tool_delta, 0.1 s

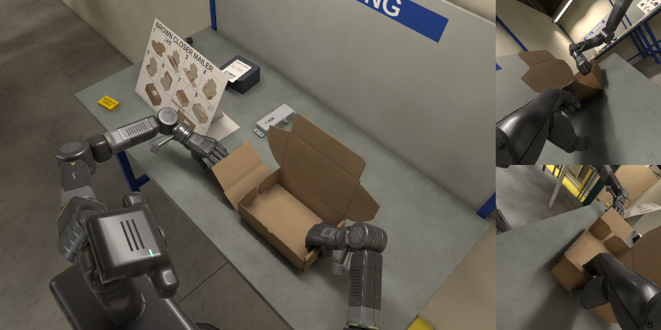R 199 1076 492, 0 100 0, -80 0 61, 3, tips 15 34 124, 20 53 125, 3 51 125, -13 49 121, -28 50 109. L -104 1065 776, 44 86 -27, -73 51 45, 60, tips 15 -9 125, 21 -84 126, 4 -84 125, -13 -85 121, -28 -87 109. Base. Camera 1107, 0 80 60, 100 0 0

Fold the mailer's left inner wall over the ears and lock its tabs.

R500500508500501500497t499539479i498475486m501494497r501495497l500501500 L504478505517500500501t500500500i500500500m500500500r500500500l500500500 B500500500
